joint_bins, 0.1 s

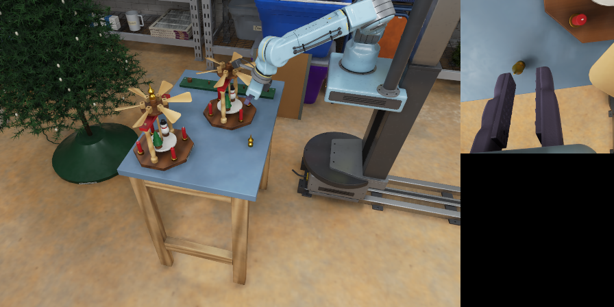R joints -87 58 -58 79 -126 -57 45, 455 517 936, 39 2 -92, 2 -100 -2, 20. Torso joints 490. Base. Camera 261 1422 1580, 20 -68 -71, -96 -27 -2

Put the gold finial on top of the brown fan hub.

130 125 138 137 130 150 94 72 128 128 128 128
